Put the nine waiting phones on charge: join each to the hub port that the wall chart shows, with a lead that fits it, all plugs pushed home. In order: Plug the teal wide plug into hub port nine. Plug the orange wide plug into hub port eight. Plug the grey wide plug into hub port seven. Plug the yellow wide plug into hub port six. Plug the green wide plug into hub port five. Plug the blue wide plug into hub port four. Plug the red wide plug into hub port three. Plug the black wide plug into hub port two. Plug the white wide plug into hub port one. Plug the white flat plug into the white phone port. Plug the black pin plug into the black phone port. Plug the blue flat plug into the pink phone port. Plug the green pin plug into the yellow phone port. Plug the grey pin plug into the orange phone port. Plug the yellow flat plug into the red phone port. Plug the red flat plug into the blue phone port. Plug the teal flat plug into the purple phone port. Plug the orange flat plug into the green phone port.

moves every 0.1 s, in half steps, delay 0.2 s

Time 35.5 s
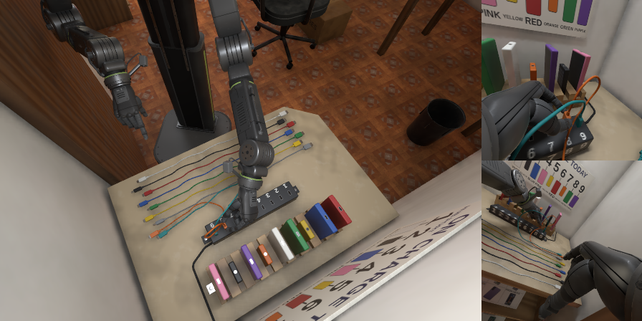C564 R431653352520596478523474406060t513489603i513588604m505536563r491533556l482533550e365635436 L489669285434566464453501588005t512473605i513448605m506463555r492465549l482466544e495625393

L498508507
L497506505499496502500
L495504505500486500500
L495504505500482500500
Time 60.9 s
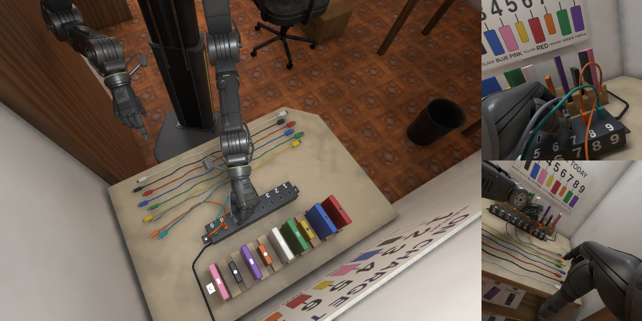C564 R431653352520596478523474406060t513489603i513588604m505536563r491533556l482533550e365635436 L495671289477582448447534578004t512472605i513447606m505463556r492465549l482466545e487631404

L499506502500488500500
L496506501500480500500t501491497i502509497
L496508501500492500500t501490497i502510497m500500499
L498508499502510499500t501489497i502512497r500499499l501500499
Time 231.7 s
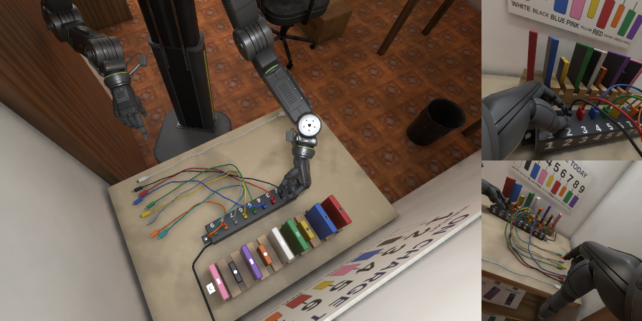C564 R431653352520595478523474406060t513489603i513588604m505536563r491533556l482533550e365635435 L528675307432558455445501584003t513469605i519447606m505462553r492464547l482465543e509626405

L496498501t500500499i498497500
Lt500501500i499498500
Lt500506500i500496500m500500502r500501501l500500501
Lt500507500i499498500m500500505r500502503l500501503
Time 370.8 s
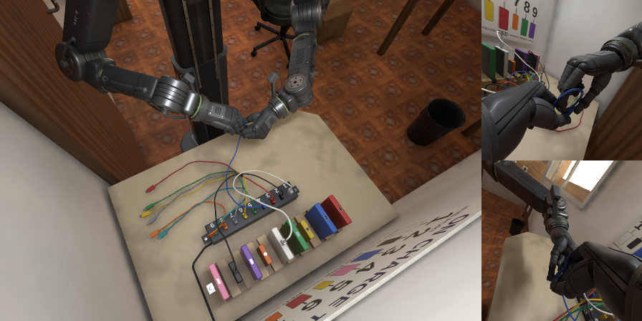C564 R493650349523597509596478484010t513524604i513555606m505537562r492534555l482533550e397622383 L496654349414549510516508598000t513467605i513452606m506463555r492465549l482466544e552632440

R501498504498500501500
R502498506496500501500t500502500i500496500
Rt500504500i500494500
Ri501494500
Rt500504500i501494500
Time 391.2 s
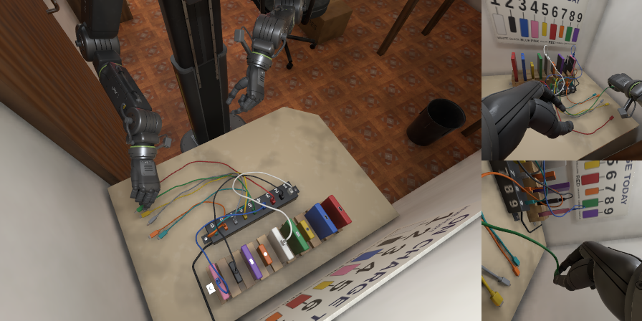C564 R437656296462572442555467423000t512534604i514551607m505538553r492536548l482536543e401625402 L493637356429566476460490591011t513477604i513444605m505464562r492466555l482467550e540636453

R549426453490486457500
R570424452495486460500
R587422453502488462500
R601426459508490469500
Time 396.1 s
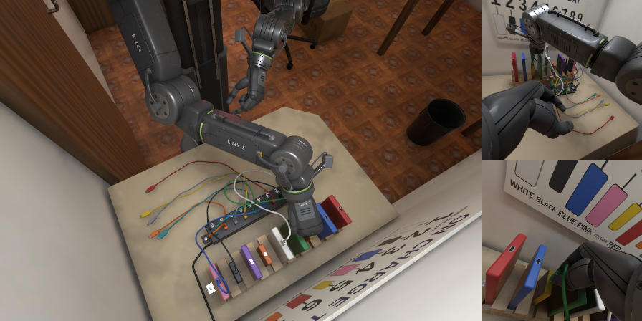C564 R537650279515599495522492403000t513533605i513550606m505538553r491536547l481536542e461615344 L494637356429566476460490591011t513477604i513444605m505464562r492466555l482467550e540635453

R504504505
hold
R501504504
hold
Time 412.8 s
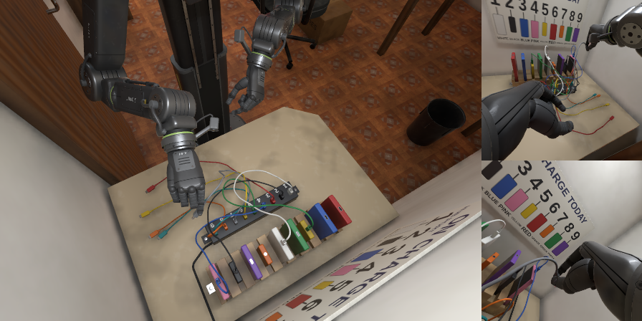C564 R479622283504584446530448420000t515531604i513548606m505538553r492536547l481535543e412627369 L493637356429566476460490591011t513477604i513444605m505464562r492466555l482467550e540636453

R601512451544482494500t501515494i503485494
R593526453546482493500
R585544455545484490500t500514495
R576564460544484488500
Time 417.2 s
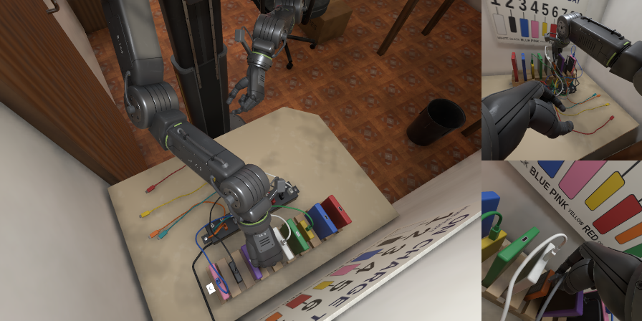C564 R512651265498600493542494410000t511529605i514545606m505538553r491536547l481535543e449615341 L494637356429566476460490591011t513477604i513444605m505464562r492466555l482467550e540636453

R500508500
R500510500
hold
hold
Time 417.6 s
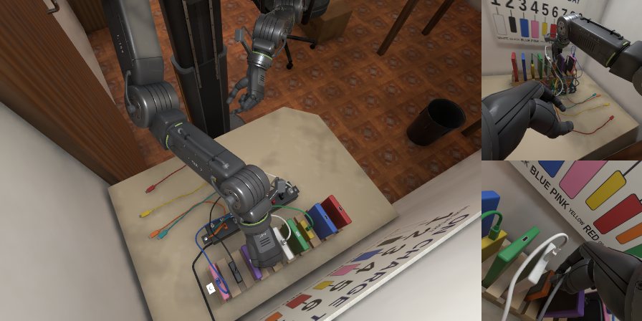C564 R512651265498600492542494410000t509530605i515545606m505538553r491536547l481535543e449615341 L493637356429566476460490591011t513477604i513444605m505464562r492466555l482467550e540636453

hold
R501502502t506519493i502481492
R501498502i502482492
Rt506513496i501488495m500500502r500499501l500499501
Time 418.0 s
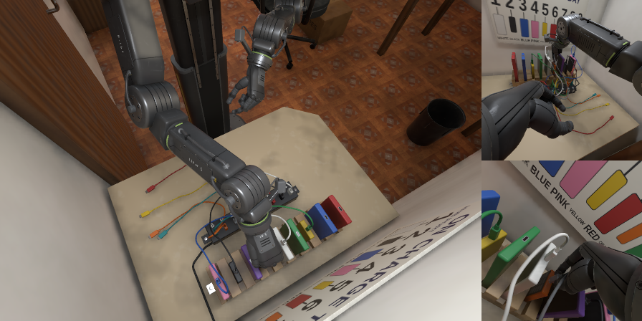C564 R512651265498600492542494410000t508530605i515545606m505538553r491536547l481535543e449615341 L494637356429566476460490591011t513477604i513444605m505464562r492466555l482467550e540636453

R501498502t505503498i499500498m500500505r500499504l500499503
Rt505496500i499508500m500498507r500498507l501497504
Rt504495500i498509499m500499507l501499505
Rt503495500i498508499m500500505r500500503
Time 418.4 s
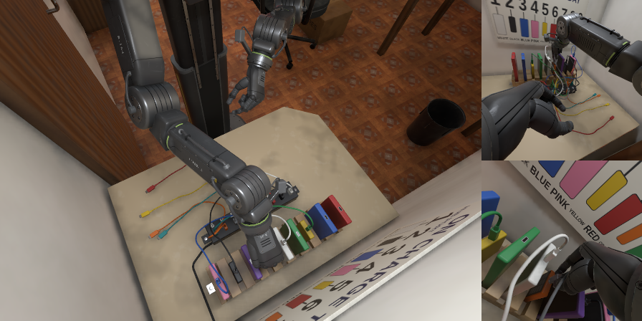C564 R512651264498600493542494410001t510529604i514547606m505537556r491535550l481534545e449615341 L494637356429566476460490591011t513477604i513444605m505464562r492466555l482467550e540636453

Ri499504500m500500502r500500502
Rt500499500i500501500m500500501l500500501
hold
R497488505t499501500i500499500
R497480505
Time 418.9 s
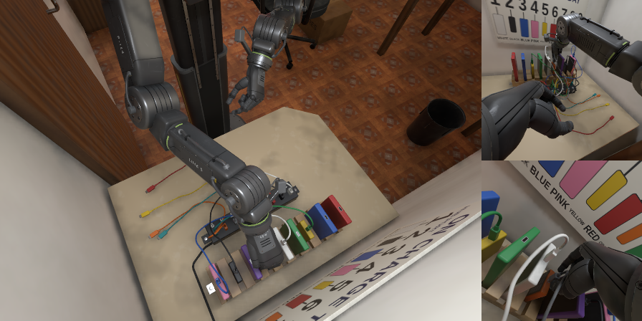C564 R512651264498600493542494410009t513524604i513555605m505537562r492534555l482533549e449615341 L493637356429566476460490591011t513477604i513444605m505464562r492466555l482467550e540636453

R497480505
hold
hold
hold
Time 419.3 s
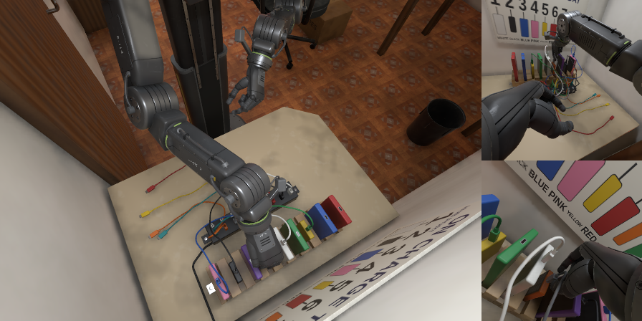C564 R512649265498600493542494410008t512525604i513554605m505536562r492534555l482533550e449615341 L493637356429566476460490591011t513477604i513444605m505464562r492466555l482467550e540636453

R499498502
hold
R499498504500494500500t500502500i500498500
R501498504500482500500t501506499i501494499m500500499r500500499
R502500506498470501500t500501500i500499500m499500500r501500500
R502500506498462501500r500500501
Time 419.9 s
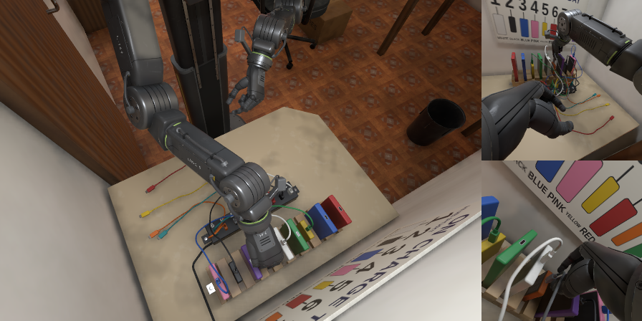C564 R512648265498600493543494410007t512525604i513554605m505536562r492534555l482533550e448615341 L493637356429566476460490591011t513477604i513444605m505464562r492466555l482467550e540636453

R502500506500466500500m500500501r500500501
hold
hold
hold
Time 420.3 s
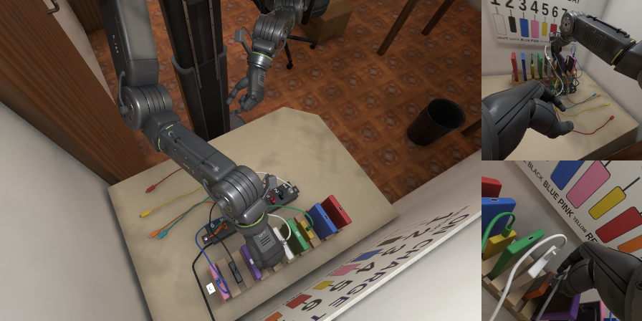C564 R512649265499600492559494419005t513527604i513552605m505537562r492534556l482533550e445614340 L493637356429566476460490591011t513477604i513444605m505464562r492466555l482467550e540636453

Rt500505500i500496500
hold
Rt500505500i500495500
Rt500504500i500495500
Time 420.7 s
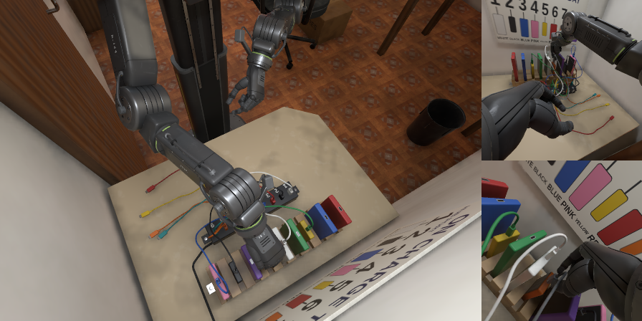C564 R512649265500600492562494422005t512527604i513552605m505537563r492534556l482533550e445614339 L493637356429566476460490591011t513477604i513444605m505464562r492466555l482467550e540636453

Rt500502499i500498499
Rt501508497i502492497m500500499r500500498
Rt501509497i502491497m500500497l500500498
Rr500500497
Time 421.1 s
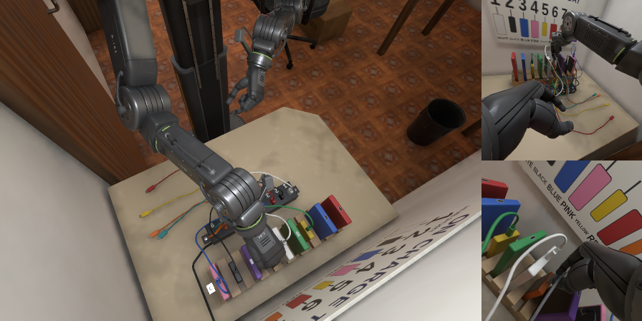C564 R512649265500600492562494422000t512531605i513548606m505537563r492534556l482533550e445614339 L493637356429566476460490591011t513477604i513444605m505464562r492466555l482467550e540636453

Rm500500497
Rm500500497r500500498l501501498
Rr500501498
hold
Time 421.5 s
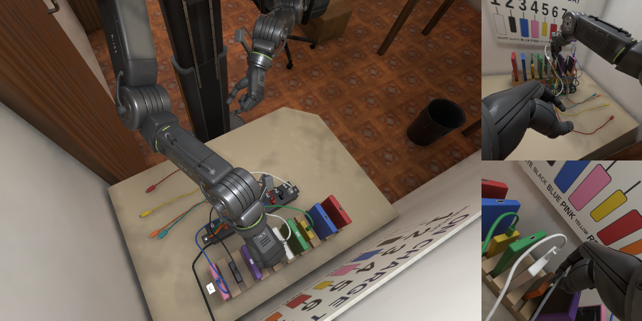C564 R512649265500600492562494422000t513532604i514547605m505537559r492534553l482533548e445614339 L493637356429566476460490591011t513477604i513444605m505464562r492466555l482467550e540636453

hold
R498502501
hold
R496504499m500500501
R496506499
R496508499l500499501
R498510499
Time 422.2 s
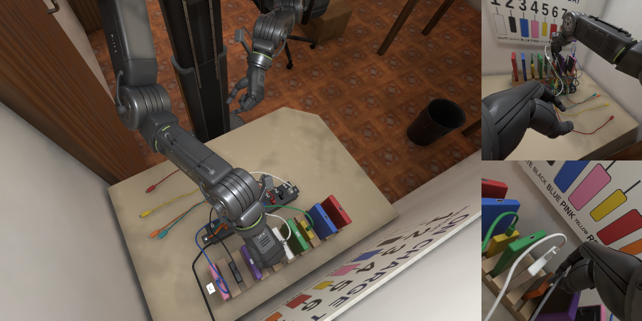C564 R512649265500600492562494422000t513532604i514547605m505537558r492535551l482534546e445614339 L493637356429566476460490591011t513477604i513444605m505464562r492466555l482467550e540636453

R498512501
R499514502
hold
R496516501
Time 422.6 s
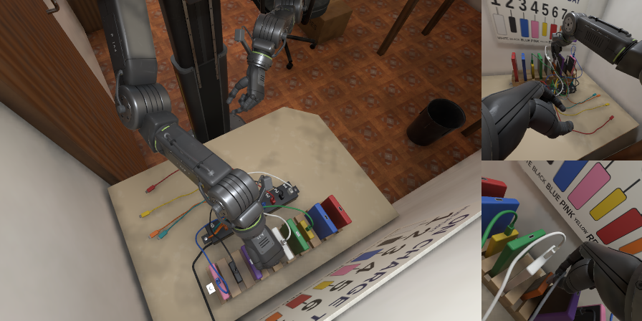C564 R512649265500600492562494422000t512533604i514547605m505537558r492535551l482533547e445614339 L493637356429566476460490591011t513477604i513444605m505464562r492466555l482467550e540636453

R496516501
R498518501
hold
hold
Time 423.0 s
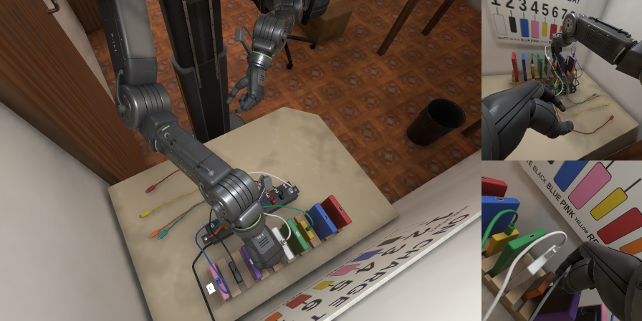C564 R512649265500600492562494422000t512533604i514547605m505537558r492535551l482533547e445614339 L493637356429566476460490591011t513477604i513444605m505464562r492466555l482467550e540636453

hold
hold
R499504502
R501498502
Rt502503499i500496498m500500501r500500501
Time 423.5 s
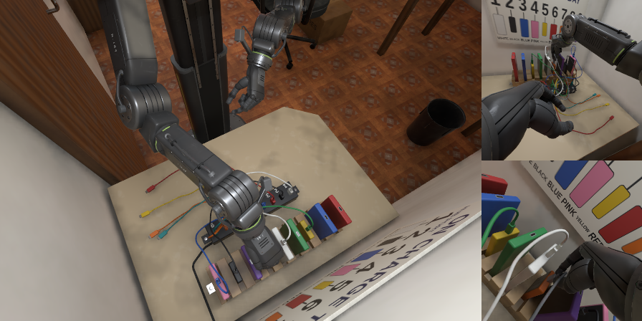C564 R512650265500600492562494422000t512533604i514547605m505537558r492535551l482533547e445614339 L493637356429566476460490591011t513477604i513444605m505464562r492466555l482467550e540636453

Rt501497500i499502499m500500503r500500502l500500501
Rt501493500i499507500m500500504l500500503
Rt501492500i499508500m500500502r500500502l500499502
Rt501493501m500500501l500500502
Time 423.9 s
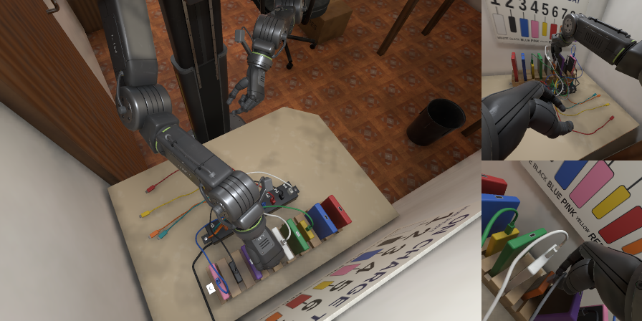C564 R512650265500600493562494422000t512531604i514548605m505537560r492535553l482533548e445614339 L494637356429566476460490591011t513477604i513444605m505464562r492466555l482467550e540636453

Rt500497500r500500502
hold
R499496502i500500501r500499501
R496490501
R494484500
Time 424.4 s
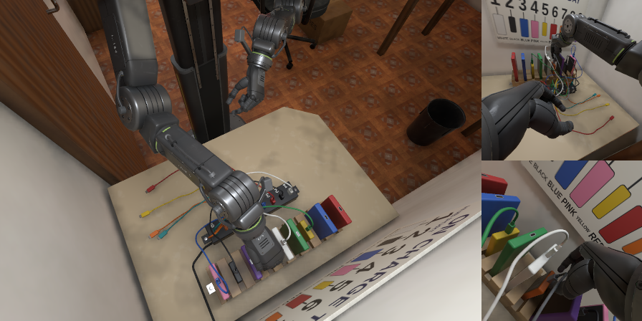C564 R512650265500600493562494422009t513524604i513555605m505537562r492534555l482533550e445614339 L493637356429566476460490591011t513477604i513444605m505464562r492466555l482467550e540636453

R491472498
R491458498
R492432500494500500500
R491408505489502497500
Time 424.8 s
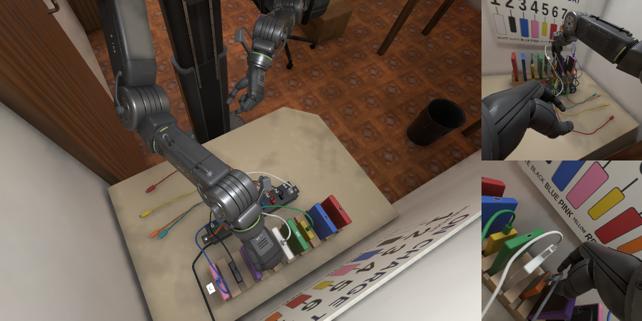C564 R511647264500600492562494422009t513524604i513555606m505537562r492534555l482533550e444614339 L493637356429566476460490591011t513477604i513444605m505464562r492466555l482467550e540636453

R483386507480504495500
R472378510476506494500
R451386512467506493500
R435406512462508490500
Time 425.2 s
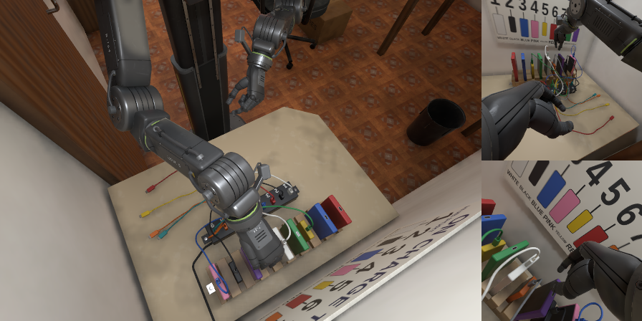C564 R509632264501599485560487421009t513524604i513555606m505537562r492534555l482533550e441612338 L493637356429566476460490591011t513477604i513444605m505464562r492466555l482467550e540636453

R419436514457510489500
R409464515457512487500
R401492517456512490500
R396512521456512490500 L502498501500502500500t500501500i500499500
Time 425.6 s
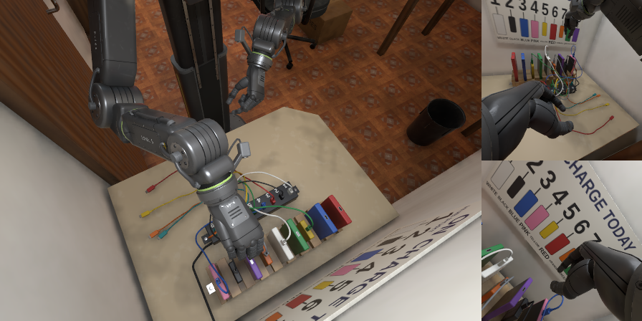C564 R498617265505593463555467424009t513524604i513555606m505537562r492534555l482533550e430614340 L493637356429566476460490591011t513477604i513444605m505464562r492466555l482467550e540636453

R387530525460512497500 L514494492499516504500
R383544533465514501500 L530488479498530509500
R384556539474514511500 L547480468496542514500
R392566543485516519500 L556476462496546516500
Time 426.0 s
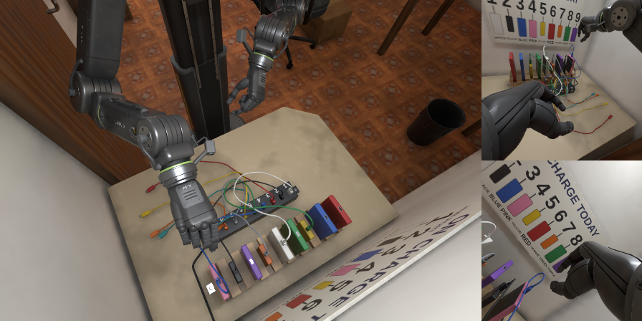C564 R480618268506581442548446431009t513524604i513555606m505537562r492534555l482533550e413619353 L494637355427565479464490593012t512478604i513443605m505464562r492466555l482467550e542635452

R397572547495516526500e445504586 L556474464494546516500
R402578552502518531500e453498576 L551478467492546515500
R409582554510518537500e461494563 L541490476490546515500
R416584555515518539500e471494552 L534508480487544514500
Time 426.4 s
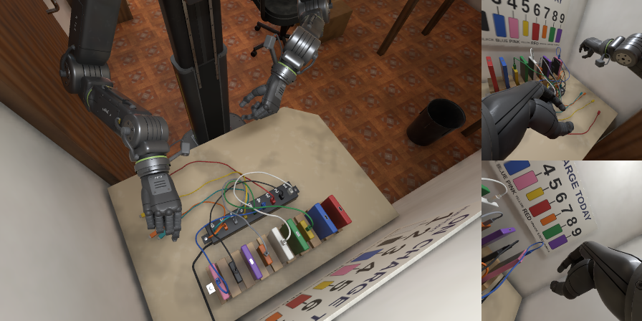C564 R461629275493576435548445431009t513524604i513555606m505537562r492534555l482533550e402622370 L502633349419559498490490599012t512478604i513443605m505464562r492466555l482467550e558630442

R424586555520518540500 L525538487487540514500
R430590553522518542500 L518564491489534511500
R434598554522516542500 L509572495492526508500
R438604553522516542500 L504566499495518504500
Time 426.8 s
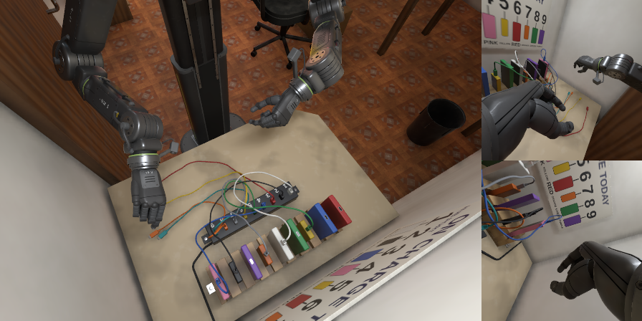C564 R447643284471577443551462423009t513524604i513555606m505537562r492534555l482533550e396621380 L507636346416553516516496599012t512478604i513443605m505464562r492466555l482467550e565625435

R443610549521514538500 L501542502
R450612545518514536500
R463608537515510531500e524518512 L501506504
R473598530511508526500
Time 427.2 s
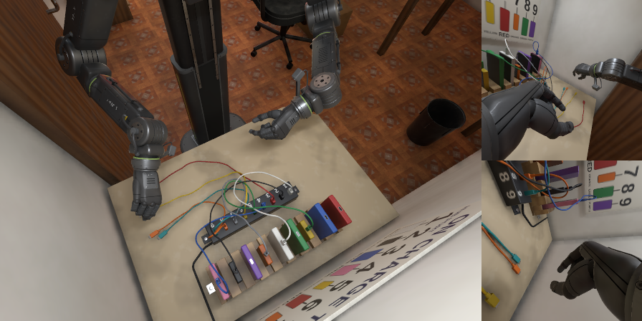C564 R436661292449574456550484415009t513524604i513555606m505537562r492534555l482533550e396622386 L508646346417551523527500596012t512478604i513443605m505464562r492466555l482467550e562626432

R484582523510504520500
R490566517508504514500
R495542512
hold
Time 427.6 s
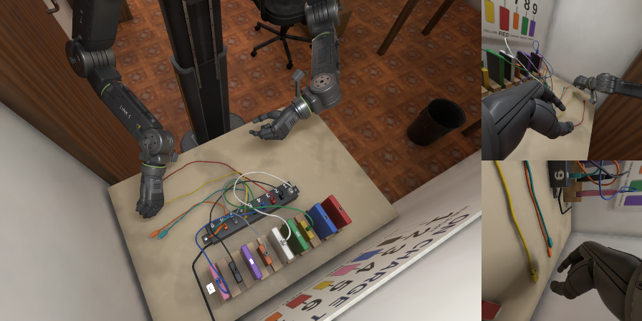C564 R431677297436568464547497412009t513524604i513555606m505537562r492534555l482533550e400625388 L508646346417551523527500596012t512478604i513443605m505464562r492466555l482467550e562626432

hold
hold
hold
R501510504
R503522503500498500500
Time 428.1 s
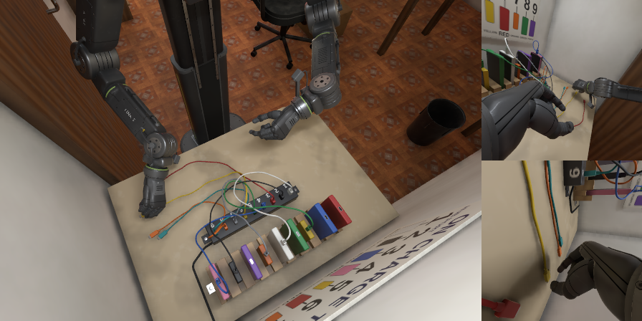C564 R430681298434567465547500412009t513524604i513555606m505537562r492534555l482533550e402626388 L508646346417551523526500596012t512478604i513443605m505464562r492466555l482467550e562626432

R503528503
R501526504
R501522502
R501518502
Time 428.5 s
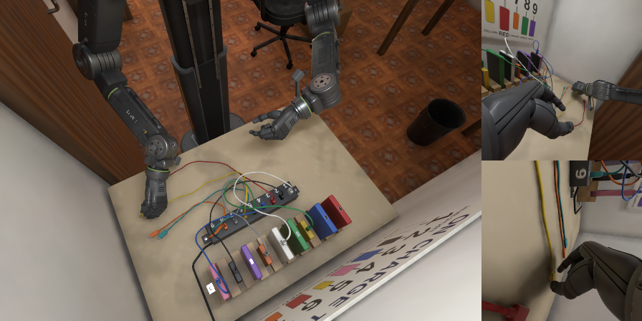C564 R430685298435567465547500412009t513524604i513555606m505537562r492534555l482533550e403627388 L508646346417551523526500596012t512478604i513443605m505464562r492466555l482467550e562626432

R499522502
R499526502t501501501i501496500
R499528502t501503501i501494500
Rt501504501
